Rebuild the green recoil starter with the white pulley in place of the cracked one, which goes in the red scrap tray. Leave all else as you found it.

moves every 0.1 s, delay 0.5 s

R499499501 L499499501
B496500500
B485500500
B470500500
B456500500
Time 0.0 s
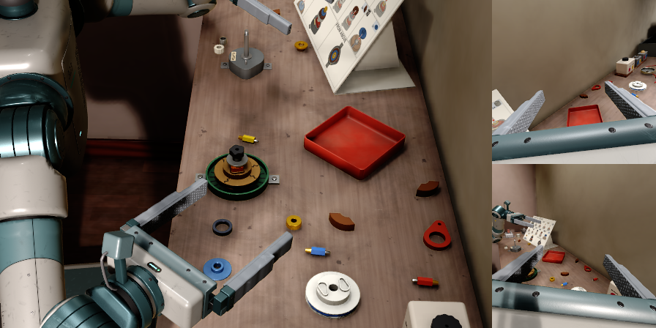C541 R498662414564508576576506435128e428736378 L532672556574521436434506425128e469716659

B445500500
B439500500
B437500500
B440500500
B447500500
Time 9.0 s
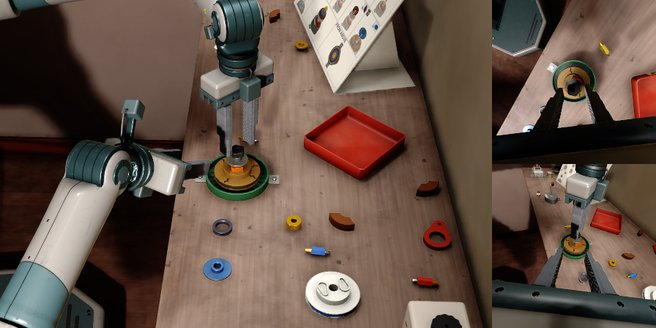C541 R477700482541557571587500450046e411694366 L496717511500600500579500561044e460661587

L499500501500500500460
L499500501500500500460
L499499501500500500460
hold
hold
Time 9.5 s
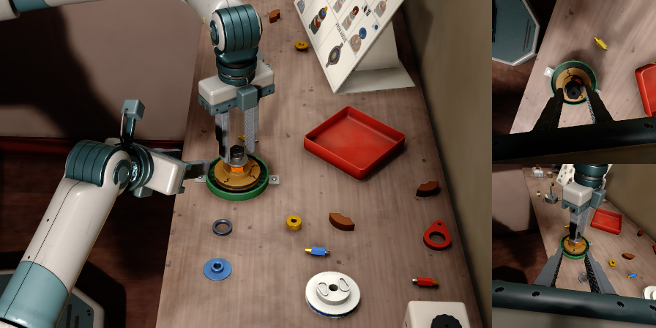C541 R477700482541557571587500450046e411694366 L496720511500600500586500551044e460663588

hold
L499499501500477500500
L499499501500453500500
L499499501500434500500
L499499501500427500500
L499499501500425500500
L499499501500425500500
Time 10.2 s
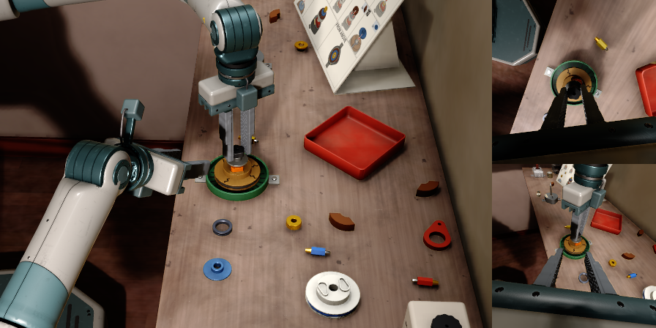C541 R477700482541557571587500450046e411694366 L496721511500600500586500552028e460663588

L499499501500425500500
L499499501500425500500
L499499501500425500500
L499499501500424500500
L499499501500424500500
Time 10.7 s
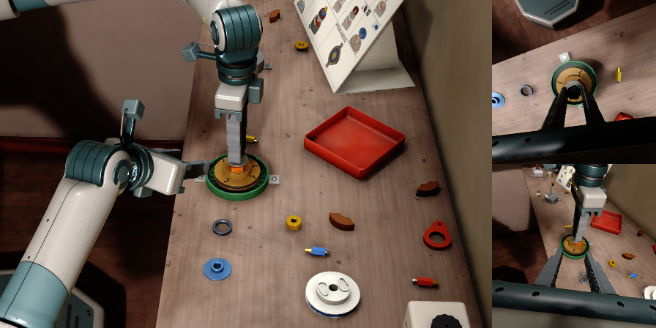C541 R477700482541557571587500450046e411694366 L496721511500600500502500600028e460662588

L499499501500424500500
L499499501500425500500
L499499501500425500500
L499499501500425500500
L499499501500425500500
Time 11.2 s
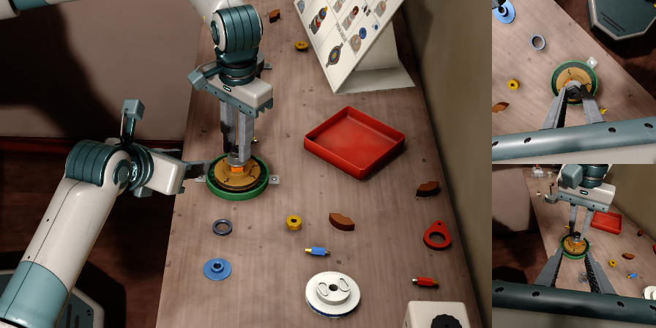C541 R477700482541557571587500450046e411694366 L496720511500600500415500552028e460660588

L499499501500425500500
L499499501500425500500
L499499501500424500500
L499499501500424500500
L499499501500424500500
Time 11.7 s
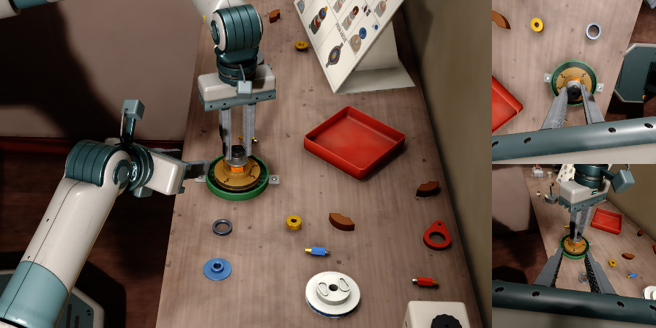C541 R477700482541557571587500450046e411694366 L496720511500600500408500462028e460659588

L499499501500425500500e498489497
L499499501500425500500
L499499501500425500500
L499499501500425500500
L499499501500425500500
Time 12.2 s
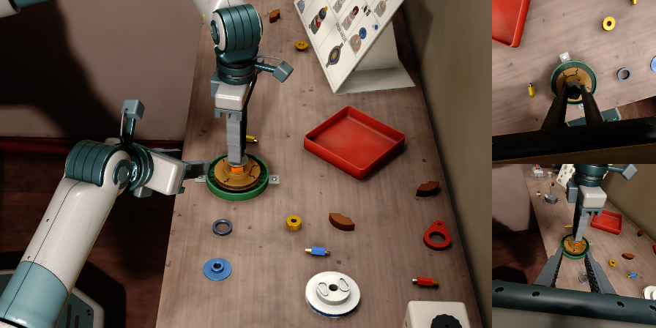C541 R477700482541557571587500450046e411694366 L496720511500600500487500401028e459656588

L499499501500425500500
L499499501500428500500
L499499501500447500500
hold
hold
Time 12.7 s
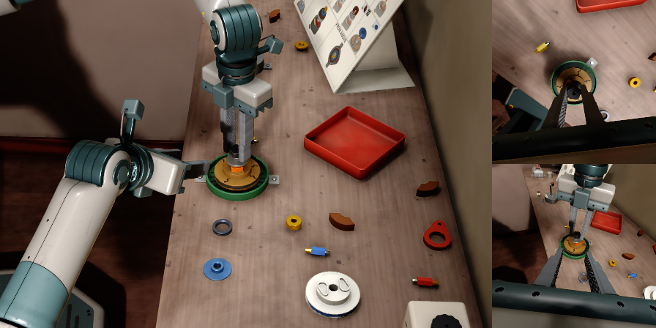C541 R477700482541557571587500450046e411694366 L496720511500600500579500439028e458651587

hold
hold
hold
L499499501500500500511
hold
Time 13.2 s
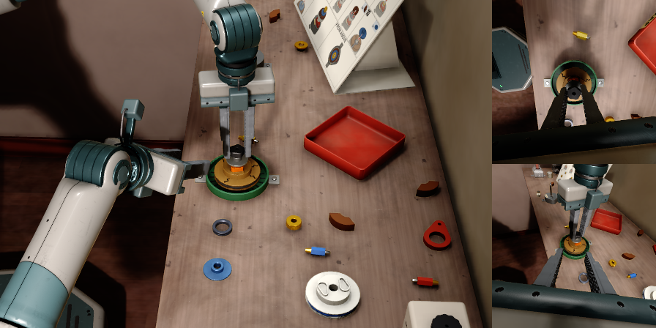C541 R477700482541557571587500450046e411694366 L496720511500600500599500511028e457647587

hold
hold
L499499501500512500500
L499499501500534500500
L499499501500556500500
L499499501500568500500
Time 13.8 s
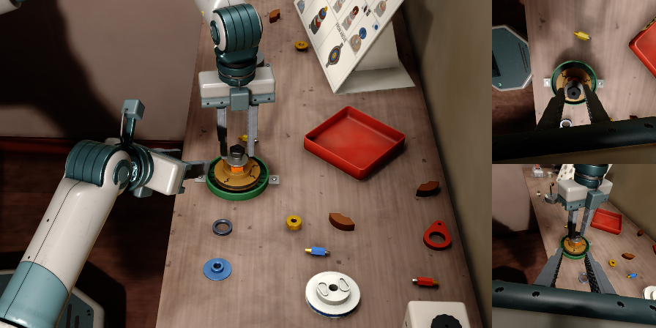C541 R477700482541557571587500450046e411694366 L496720511500600500599500512039e457647587

L499499501500573500500
L499499501500574500500
L499498501500575500500
L499499501500575500500
L499499501499575500500
L499499501500575500500
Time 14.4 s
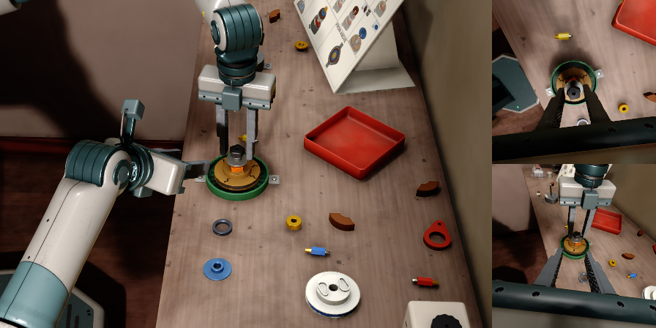C541 R477700482541557571587500450046e411694366 L496720511500600500589500455039e458651587

L499499501500575500500
L498499500500575500500
L498499500500575500500
L499499501499575500500
L499500501499575500500
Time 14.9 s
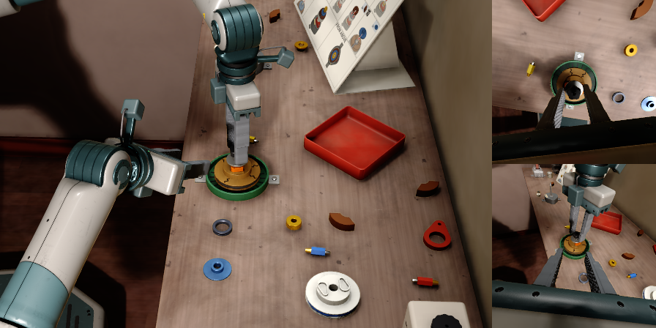C541 R477700482541557571587500450046e411694366 L496720511500600500507500400039e459655588

L499499501500575500500
L499499501500575500500
L499499501500575499500
L499499501500575500500
L499499501500575500500
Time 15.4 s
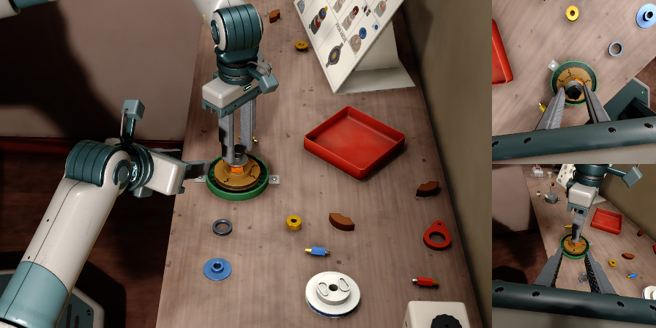C541 R477700482541557571587500450046e411694366 L496720511500600500417500444039e460658588

L499499501500575500500
L498499501500575500500
L498499501500575500500
L499499501500575500500
L499499501500575500500
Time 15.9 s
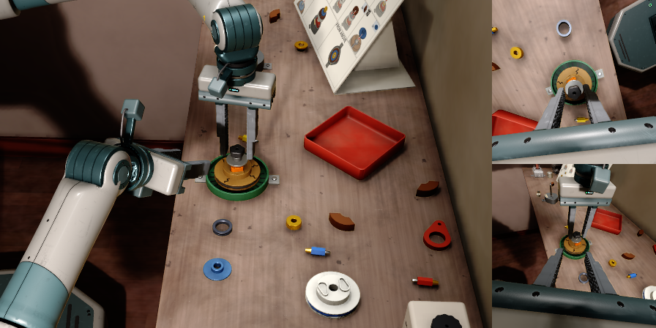C541 R477700482541557571587500450046e411694366 L496720511500600500410500543039e460661588

L499499501500574500500
L499499501500574500500
L499499501500575500500
L499499501500563500500
L499499501500541500500
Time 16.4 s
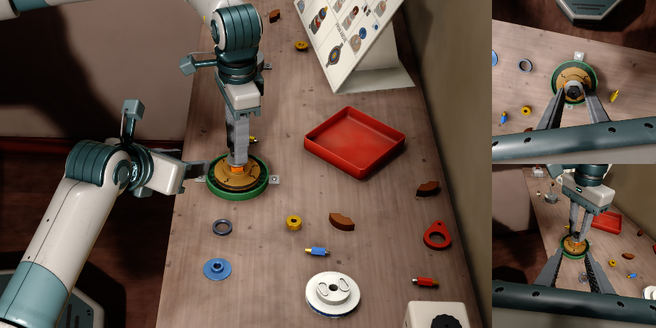C541 R477700482541557571587500450046e411694366 L496720511500600500492500600039e460663588

hold
hold
L498499500500501499461
hold
hold
